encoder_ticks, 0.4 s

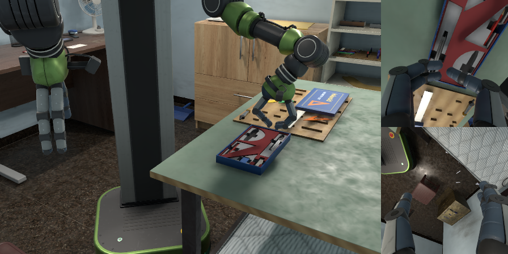R joints -4 54 21 3 -115 4, 658 -176 978, 0 0 -100, 100 0 0, 126, tips 0 -75 146, 12 74 147, -12 74 147. L joints 32 5 72 26 -112 32, 404 353 816, 5 -7 -100, -45 -89 4, 7, tips 0 12 130, 12 -12 131, -12 -12 131. Torso joints 774. Base. Camera 1288 -44 1247, -90 16 -41, 18 98 -1
2004,2666,2284,2079,740,2095,126,0,-75,146,12,74,147,-12,74,147,2409,2110,2870,2340,779,2413,7,0,12,130,12,-12,131,-12,-12,131,774,0,0,2048

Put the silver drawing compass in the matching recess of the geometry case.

2004,2667,2281,2079,742,2095,126,0,-75,146,12,74,147,-12,74,147,2525,1968,3040,2490,911,2748,7,0,12,129,12,-12,131,-12,-11,131,774,0,0,2048
